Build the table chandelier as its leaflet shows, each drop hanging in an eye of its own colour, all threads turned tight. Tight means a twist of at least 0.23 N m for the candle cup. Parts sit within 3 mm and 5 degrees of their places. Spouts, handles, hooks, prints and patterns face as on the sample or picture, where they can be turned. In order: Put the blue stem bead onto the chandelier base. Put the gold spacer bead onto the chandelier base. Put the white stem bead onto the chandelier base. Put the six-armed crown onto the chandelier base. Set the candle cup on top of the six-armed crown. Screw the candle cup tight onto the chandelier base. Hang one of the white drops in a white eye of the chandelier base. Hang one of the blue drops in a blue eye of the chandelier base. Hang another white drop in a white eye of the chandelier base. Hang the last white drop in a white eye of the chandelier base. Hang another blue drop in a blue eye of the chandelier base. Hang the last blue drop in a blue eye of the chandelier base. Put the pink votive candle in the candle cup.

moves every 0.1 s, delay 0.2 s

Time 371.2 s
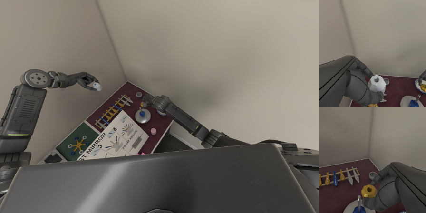C561 R473646335445583494485498599015t513519605i513558605m506537555r492535548l482535544e560617267 L419605338557582494490500401017t512482604i512441605m506462552r491464547l482465542e385589245 E495561

R495512497
R498511498
R500511499
R501509499
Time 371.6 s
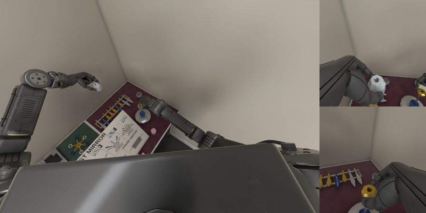C561 R469649334445583498485493599015t513519605i513558605m506537555r492535548l482535544e557618265 L419605338557582494490500401017t512482604i512441605m506462552r491464547l482465542e385589245 E495561

R501507499
hold
hold
hold
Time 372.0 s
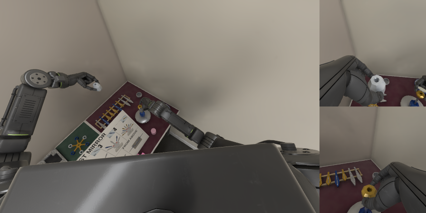C561 R468653334444583498485492599015t513519605i513558605m506537555r492535548l482535544e556618265 L419605338557582494490500401017t512482604i512441605m506462552r491464547l482465542e385589245 E495561

hold
R501506499
R501514499
R501526499t501506499
R501536499
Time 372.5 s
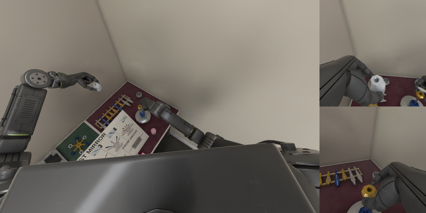C561 R468654334444583499485492599015t513519605i513558605m506537555r492535548l482535544e556618265 L419605338557582494490500401017t512482604i512441605m506462552r491464547l482465542e385589245 E495561

R502540498
R502538498
R502530498t501508498i500493498
R501522499t501507499i500494499m500500499
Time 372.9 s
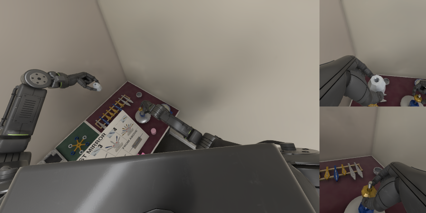C561 R468661334444583498485492599015t513519605i513558605m506537555r492535548l482535544e554619264 L419605338557582494490500401017t512482604i512441605m506462552r491464547l482465542e385589245 E495561

R501513499
Rt501506499
hold
hold
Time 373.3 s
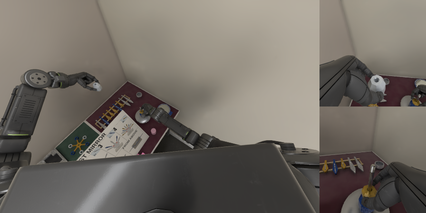C561 R468671334444583498485492599015t513520605i512558605m506537554r492535548l482535544e552619263 L419605338557582494490500401017t512482604i512441605m506462552r491464547l482465542e385589245 E495561

hold
Rt500504499i501495499m500500501 L508504499500503500500
R501498499t500502500i500498500m500500501 L516511500500506500500
Rt500499500i500501500m500500499 L529522502500512500500
